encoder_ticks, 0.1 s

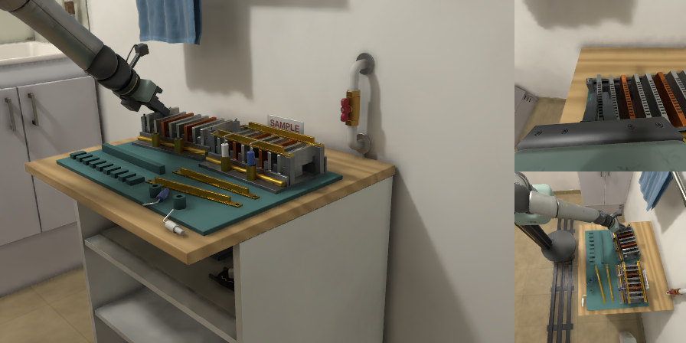R joints -114 -62 -125 106 -137 10 -101, 660 -189 82, 75 14 -65, 18 -98 0, 8. Torso joints 456. Base. Camera -59 -1367 400, 62 71 -34, 75 -66 -2
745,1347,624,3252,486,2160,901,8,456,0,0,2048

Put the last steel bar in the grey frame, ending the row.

749,1325,629,3250,472,2172,896,0,456,0,0,2048
